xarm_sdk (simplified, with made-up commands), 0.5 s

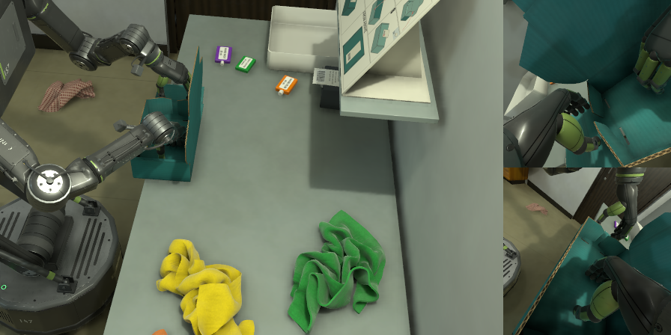R 480 -42 817, 1 0 -100, 6 100 0, 63, tips 15 8 124, 20 87 125, 4 85 125, -13 86 121, -27 88 109. L 478 148 852, -1 2 -100, -100 -5 0, 58, tips 15 -11 124, 21 -84 125, 4 -83 125, -13 -84 122, -28 -86 109. Base. Camera 746 -1184 2028, -2 68 -74, 100 7 4
right.set_servo_cartesian([479.5, -42.3, 817.0, 179.9, 0.6, 176.6])
right.set_gripper_position(557)
right.move_thumb(15.1, 8.1, 124.3)
right.move_index(20.2, 86.7, 125.3)
right.move_middle(4.4, 85.4, 124.9)
right.move_ring(-12.7, 86.1, 121.3)
right.move_little(-27.4, 88.2, 109.4)
left.set_servo_cartesian([477.5, 147.6, 852.3, 179.7, 1.0, -87.0])
left.set_gripper_position(511)
left.move_thumb(14.9, -10.7, 124.4)
left.move_index(21.2, -83.6, 125.4)
left.move_middle(3.9, -83.3, 125.2)
left.move_ring(-12.8, -83.7, 122.3)
left.move_little(-28.0, -85.7, 109.2)
base.move(0.0, 0.0, 0.0)

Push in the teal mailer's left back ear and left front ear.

right.set_servo_cartesian([478.4, -44.5, 804.0, 181.1, 0.2, 176.3])
right.set_gripper_position(572)
right.move_thumb(15.3, 10.0, 124.3)
right.move_index(21.5, 90.3, 125.0)
right.move_middle(3.5, 87.8, 125.5)
right.move_little(-28.0, 87.4, 109.6)
left.set_servo_cartesian([479.5, 103.2, 851.4, 179.6, 1.0, -87.1])
left.set_gripper_position(850)
left.move_thumb(15.1, 12.4, 122.7)
left.move_index(21.0, -105.2, 124.0)
left.move_middle(3.9, -104.3, 125.2)
left.move_ring(-12.3, -105.2, 122.0)
left.move_little(-28.0, -103.5, 103.1)
